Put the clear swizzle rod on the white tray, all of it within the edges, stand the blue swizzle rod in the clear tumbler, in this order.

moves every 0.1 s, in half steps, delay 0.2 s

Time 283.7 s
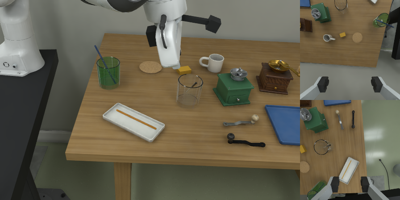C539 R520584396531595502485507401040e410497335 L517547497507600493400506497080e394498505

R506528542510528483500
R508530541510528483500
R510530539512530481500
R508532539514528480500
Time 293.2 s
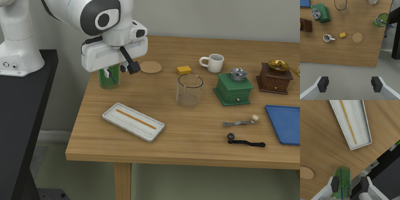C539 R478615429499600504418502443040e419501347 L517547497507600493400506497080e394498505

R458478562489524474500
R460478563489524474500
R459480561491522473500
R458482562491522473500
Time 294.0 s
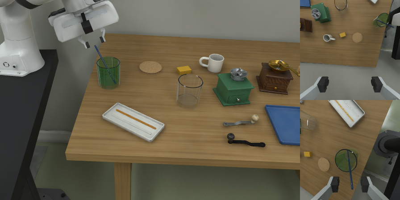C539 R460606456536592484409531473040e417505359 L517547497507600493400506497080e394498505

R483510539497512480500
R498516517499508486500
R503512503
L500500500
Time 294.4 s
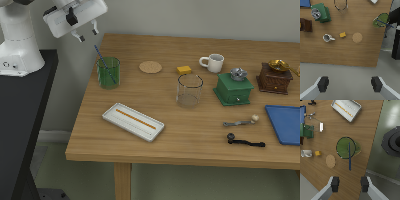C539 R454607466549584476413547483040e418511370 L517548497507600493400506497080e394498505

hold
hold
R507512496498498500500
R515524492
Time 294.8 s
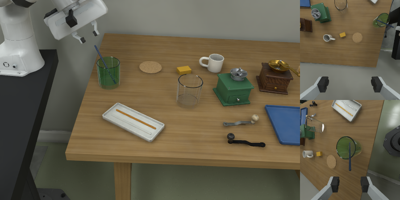C539 R454608467551583476414548484040e418512372 L517547497507600493400506497080e394498505

R524540488499498502500
R528546487499496502500
R525542486
R516530490500498500460
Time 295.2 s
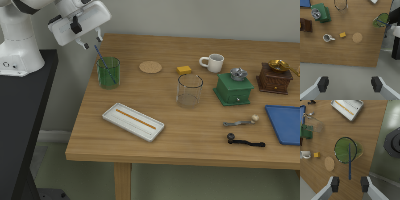C539 R458614465550583476414547482040e420513372 L517547497507600493400506497080e394498505

R509518496
R505510497
hold
R500500500
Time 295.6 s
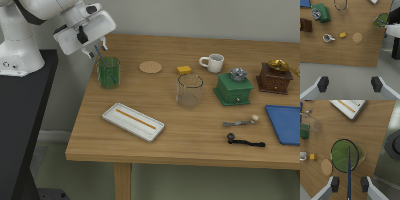C539 R462620463550583476414547481031e422515374 L517548497507600493400506497080e394498505

hold
hold
R499494502
R497482505
R490454509
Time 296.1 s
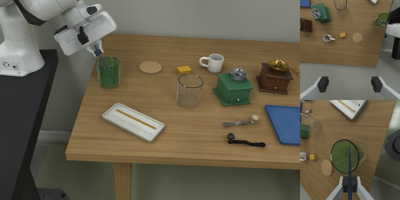C539 R462620463550583476414547481005e423515374 L517547497507600493400506497080e394498505

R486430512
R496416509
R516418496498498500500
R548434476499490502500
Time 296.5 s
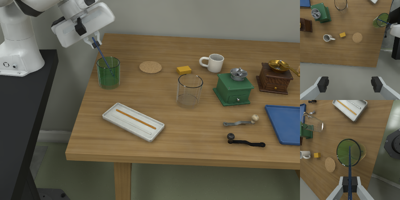C539 R460611465550583477414547481005e420513371 L517547497507600493400506497080e394498505

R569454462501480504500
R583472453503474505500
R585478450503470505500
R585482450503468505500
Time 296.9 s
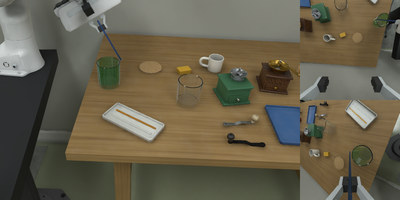C539 R469596461551584480415545473005e418507363 L517547497507600493400507497080e394498505

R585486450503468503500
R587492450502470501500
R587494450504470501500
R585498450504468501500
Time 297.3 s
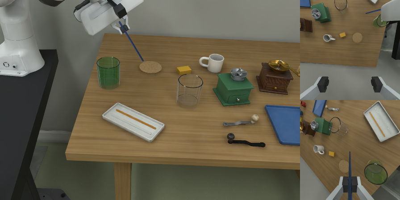C539 R487592450551586494423543453005e417503353 L517547497507600493400507497080e394498505

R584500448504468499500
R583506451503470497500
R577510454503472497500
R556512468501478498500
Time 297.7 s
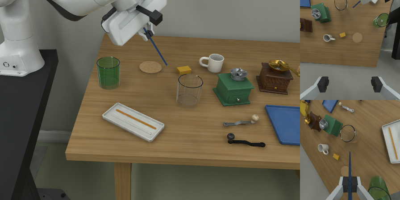C539 R506591439551586508436544437005e420502348 L517547497507600493400507497080e394498505

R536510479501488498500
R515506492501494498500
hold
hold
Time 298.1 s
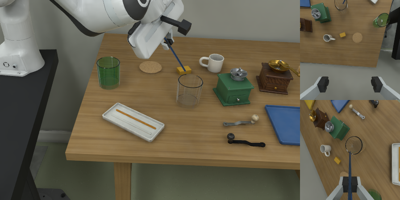C539 R519594432550585518448546428005e425503346 L517548497507600493400506497080e394498505

hold
hold
R505514497499502496500
R511532493501504494500
R518560491502504489500
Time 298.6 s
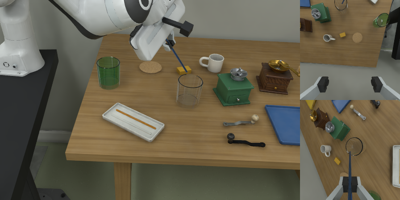C539 R520594432550585519449546427005e425503346 L517547497507600493400506497080e394498505

R524578490502504485500
R523582492503504487500
R519568495502504491500
R515550501
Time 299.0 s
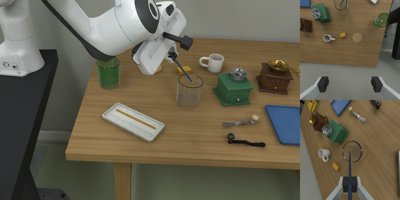C539 R524606430558580517451551430005e432507350 L517547497507600493400507497080e394498505

R511536502
R506522501
R500512500
R500504500
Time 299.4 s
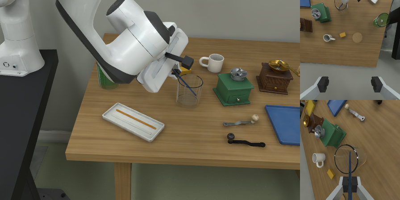C539 R527617430561577517451554431005e438513355 L517548497507600493400506497080e394498505

hold
hold
hold
R500500500500500500525
hold
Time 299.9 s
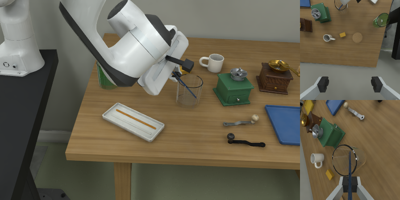C539 R527619430561577517451554431005e439514356 L517547497507600493400506497080e394498505

hold
hold
hold
hold
hold
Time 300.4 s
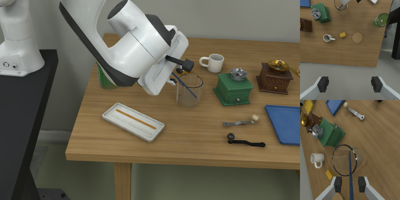C539 R527619430561577517451554431030e439514356 L517547497507600493400506497080e394498505

R496496499
R489488498
R476468496
R463450491500500500540
R458434488500500500540
R460428489500500500540
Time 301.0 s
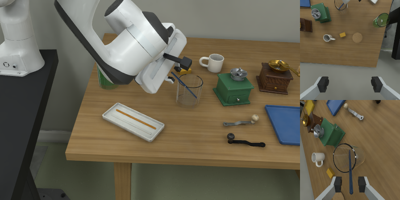C539 R525616429561577517451554431030e436511354 L517548497507600493400506497080e394498505

R464426488500500500540
R467430490500500500522
R476446494
R483468498
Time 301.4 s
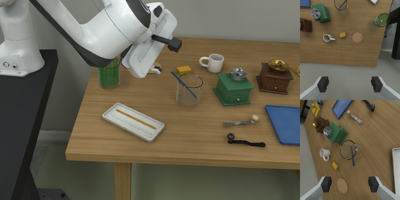C539 R516600426561577518452554431077e424503346 L517548497507600493400506497080e394498505

R493486498
hold
hold
hold
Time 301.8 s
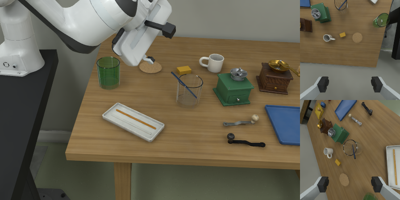C539 R512592425561577518452554431080e417500342 L517547497507600493400506497080e394498505

hold
hold
hold
hold
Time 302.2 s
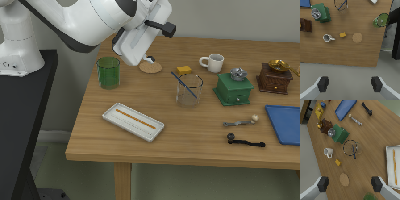C539 R512592425561577518452554431080e417500342 L517547497507600493400506498080e394498505

hold
hold
hold
hold
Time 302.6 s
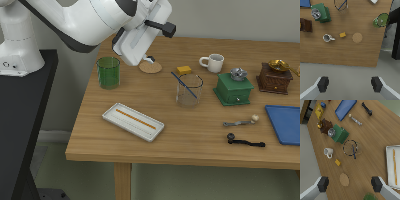C539 R512592425561577518452554431080e417500342 L517547497507600493400506497080e394498505

done
